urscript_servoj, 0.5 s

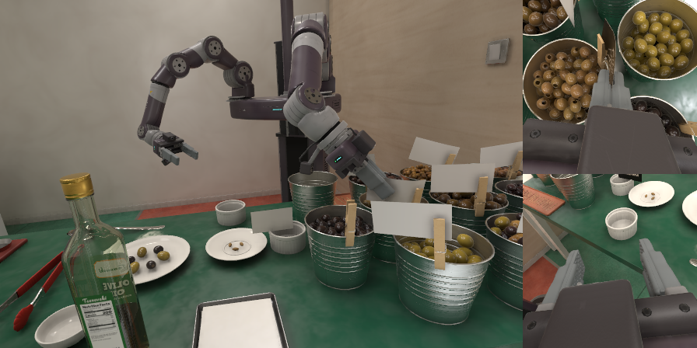R joints 17 51 48 57 -112 -78 24, 467 -100 168, 2 94 -34, 100 -3 -1, 68. L joints 24 73 1 59 124 -56 -75, 507 555 173, -20 66 -73, 98 10 -17, 4. Torso joints 765. Camera 1052 690 376, -75 -60 -29, -61 79 -7
servoj([0.2956, 0.8965, 0.8333, 0.9910, -1.9573, -1.3616, 0.4252]) # right
rq_move(71) # right
servoj([0.4206, 1.2688, 0.0201, 1.0327, 2.1726, -0.9742, -1.3146]) # left
rq_move(244) # left
set_torso([0.765])

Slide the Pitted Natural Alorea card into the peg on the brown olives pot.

servoj([0.4200, 1.2655, 0.0141, 1.0285, 2.1802, -0.9826, -1.3282]) # left
rq_move(250) # left
